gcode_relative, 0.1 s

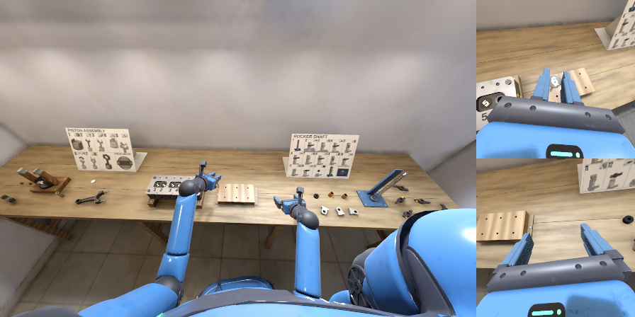R 461 -308 168, 76 -4 -65, -5 -100 0, 94. L 601 30 235, 66 -45 -61, -56 -83 0, 24. Base. Camera 108 -11 906, 66 -10 -74, -15 -99 0

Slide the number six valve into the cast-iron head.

T2 G91 G1 X7.2 Y22.2 Z0.0 A0.1 B0.0 C2.6 S15.4
